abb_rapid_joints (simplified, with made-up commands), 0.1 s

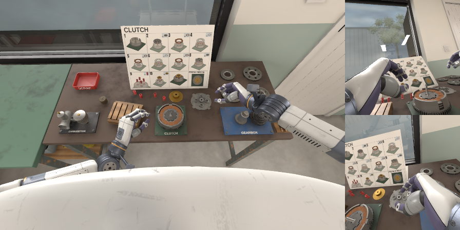R joints 9 61 -38 114 34 -24 84, 501 -206 136, 17 72 -67, 97 -24 -2, 16, tips 15 25 124, 16 69 124, 6 43 73, -10 40 65, -21 39 59. L joints 6 51 -69 111 75 49 -21, 405 95 129, 64 -64 -42, -59 -5 -81, 12, tips 15 -34 124, 23 -61 126, 6 -60 125, -10 -40 66, -22 -39 60. Torso joints 849. Base. Head -1 62. Camera 115 -1 691, 47 -1 -88, -2 -100 0
T_ROB_R: MoveAbsJ [9.2,61.2,-38.4,113.7,33.7,-23.8,84.1], v10, fine, tool0;
T_ROB_R: g_MoveTo 16.4;
T_ROB_R: Set_thumb [15.4,24.8,123.7];
T_ROB_R: Set_index [15.7,68.9,124.4];
T_ROB_R: Set_middle [6.1,43.5,73.2];
T_ROB_R: Set_ring [-9.6,40.2,64.9];
T_ROB_R: Set_little [-21.1,38.9,58.9];
T_ROB_L: MoveAbsJ [6.0,51.1,-69.2,110.5,75.5,48.8,-21.0], v10, fine, tool0;
T_ROB_L: g_MoveTo 11.8;
T_ROB_L: Set_thumb [14.7,-33.5,124.3];
T_ROB_L: Set_index [23.3,-60.6,125.5];
T_ROB_L: Set_middle [5.7,-60.1,125.5];
T_ROB_L: Set_ring [-10.0,-39.9,65.9];
T_ROB_L: Set_little [-21.6,-38.8,59.8];
Set_torso [849.0];
Set_base [0.0,0.0,0.0];
Set_head [-1.4,61.8];

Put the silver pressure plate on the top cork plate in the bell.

T_ROB_R: MoveAbsJ [4.1,52.7,-32.1,113.5,22.3,-31.1,89.8], v400, fine, tool0;
T_ROB_R: g_MoveTo 20.1;
T_ROB_R: Set_thumb [14.5,21.4,124.9];
T_ROB_R: Set_index [14.8,72.1,125.6];
T_ROB_R: Set_middle [6.1,43.6,73.6];
T_ROB_R: Set_ring [-9.6,40.2,65.9];
T_ROB_R: Set_little [-21.4,39.0,59.7];
T_ROB_L: MoveAbsJ [10.7,59.2,-69.3,113.5,77.0,40.9,-7.5], v400, fine, tool0;
T_ROB_L: Set_thumb [14.7,-33.7,124.3];
T_ROB_L: Set_middle [5.7,-60.3,125.6];
T_ROB_L: Set_little [-21.4,-38.7,59.9];
